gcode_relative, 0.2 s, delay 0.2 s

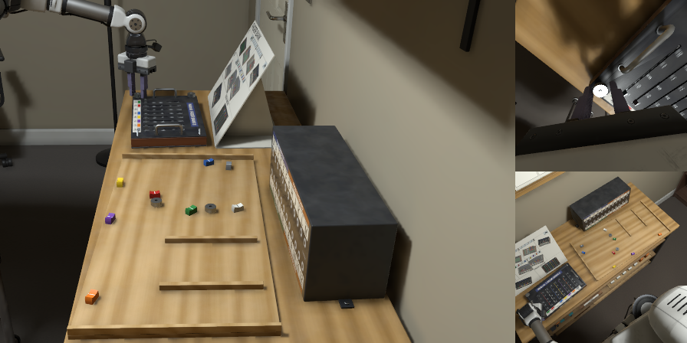R 528 461 851, -1 0 -100, 91 -41 0, 31. Base. Camera 874 -1287 1462, 2 89 -45, 100 0 5

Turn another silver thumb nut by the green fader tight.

G91 G1 X0.0 Y0.0 Z0.0 A0.2 B0.2 C24.9 S31.4
